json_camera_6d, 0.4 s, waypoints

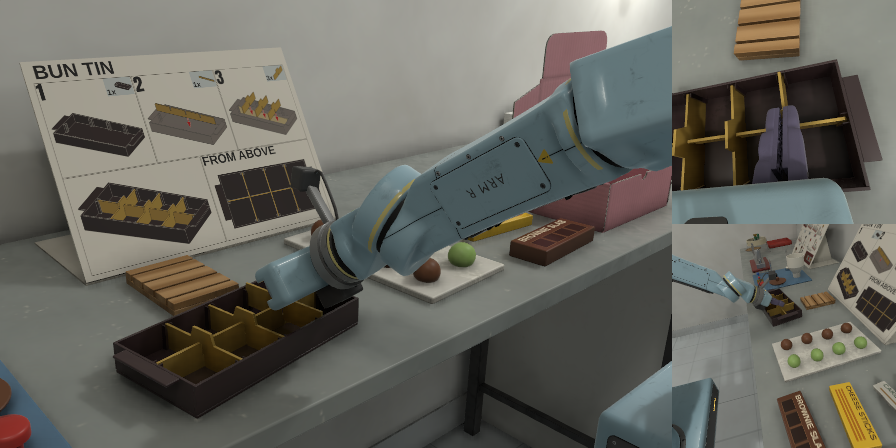R -60 67 765, -64 37 67, 63 -26 74, 2. Camera 369, 2 -94 -33
{"arm": {"position": [-0.060, 0.067, 0.765], "rotation": [-0.442, -0.895, 0.064, 0.625, -0.257, 0.737], "gripper": 0.002}}

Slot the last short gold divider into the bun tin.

{"arm": {"position": [-0.060, 0.074, 0.767], "rotation": [-0.443, -0.894, 0.064, 0.625, -0.257, 0.737], "gripper": 0.000}}
